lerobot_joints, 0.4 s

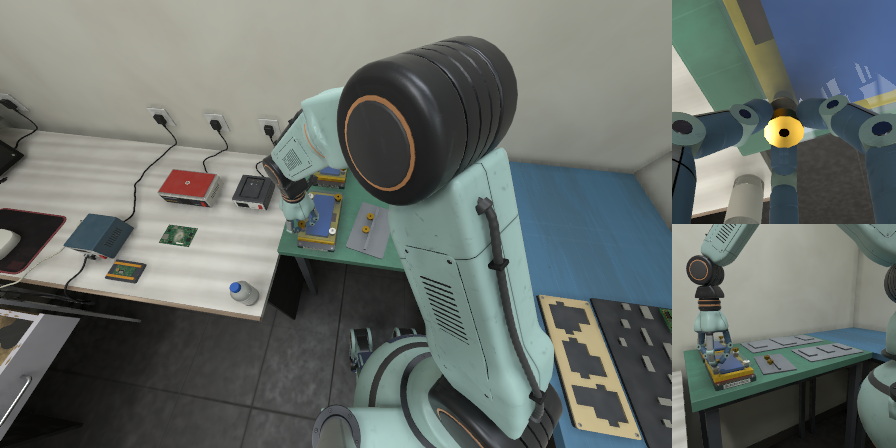R joints -38 32 101 -8 40 -168, 380 314 894, 0 0 -100, -85 -52 0, 19, tips 0 -16 146, 15 9 147, -16 9 146. Torso joints 271. Base. Camera 39 210 1503, 49 0 -87, -1 -100 0
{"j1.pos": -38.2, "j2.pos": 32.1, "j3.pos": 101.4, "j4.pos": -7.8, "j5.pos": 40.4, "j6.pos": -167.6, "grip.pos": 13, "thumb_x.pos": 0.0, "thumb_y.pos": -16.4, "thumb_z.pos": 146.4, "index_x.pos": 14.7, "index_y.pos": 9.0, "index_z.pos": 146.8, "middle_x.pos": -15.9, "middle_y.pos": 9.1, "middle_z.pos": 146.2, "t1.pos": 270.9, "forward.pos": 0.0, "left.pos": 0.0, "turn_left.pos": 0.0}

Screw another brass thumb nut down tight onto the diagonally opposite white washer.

{"j1.pos": -38.2, "j2.pos": 32.6, "j3.pos": 101.3, "j4.pos": -7.9, "j5.pos": 39.9, "j6.pos": -167.5, "grip.pos": 2, "thumb_x.pos": 0.0, "thumb_y.pos": -7.2, "thumb_z.pos": 142.4, "index_x.pos": 3.5, "index_y.pos": 2.4, "index_z.pos": 141.4, "middle_x.pos": -3.8, "middle_y.pos": 2.1, "middle_z.pos": 140.1, "t1.pos": 270.9, "forward.pos": 0.0, "left.pos": 0.0, "turn_left.pos": 0.0}
